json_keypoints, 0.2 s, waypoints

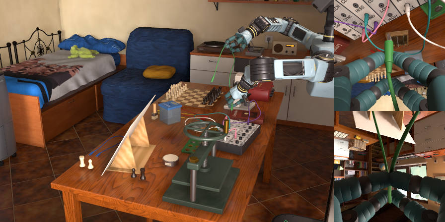R 513 -2 1268, 62 61 -50, -71 71 0, 0, tips 19 -5 109, 19 7 109, -19 7 129, -19 -7 129. L 477 33 1003, 47 -45 -76, 70 71 1, 5, tips 19 10 131, 19 -12 131, -19 -5 130, -19 6 130. Base. Camera 124 1833 1650, 34 -87 -36, -93 -36 0
{"right": {"points": [438.8, -75.5, 1327.9, 519.9, -9.2, 1268.4, 505.8, 5.0, 1268.4], "thumb": [18.6, -4.8, 108.8], "index": [18.6, 6.7, 109.2], "middle": [-18.6, 6.7, 129.2], "ring": [-18.6, -6.5, 129.3]}, "left": {"points": [419.9, 86.9, 1093.5, 485.4, 42.0, 1002.7, 467.7, 23.9, 1002.4], "thumb": [18.6, 10.0, 131.2], "index": [18.6, -11.5, 131.0], "middle": [-18.6, -5.2, 130.1], "ring": [-18.6, 6.1, 130.2]}, "base": [0.0, 0.0, 0.000]}

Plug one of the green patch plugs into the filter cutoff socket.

{"right": {"points": [396.6, -88.7, 1237.9, 477.2, -22.3, 1177.9, 463.1, -8.2, 1177.9], "thumb": [18.6, 8.1, 97.7], "index": [18.6, -13.4, 88.3], "middle": [-18.6, 3.1, 127.8], "ring": [-18.6, -3.0, 127.9]}, "left": {"points": [419.0, 29.0, 997.7, 483.1, -15.6, 906.1, 469.0, -29.7, 905.3], "thumb": [18.6, -5.7, 123.7], "index": [18.6, 13.5, 118.0], "middle": [-18.6, 15.5, 118.0], "ring": [-18.6, -14.2, 118.0]}, "base": [-0.2, 0.1, 0.000]}
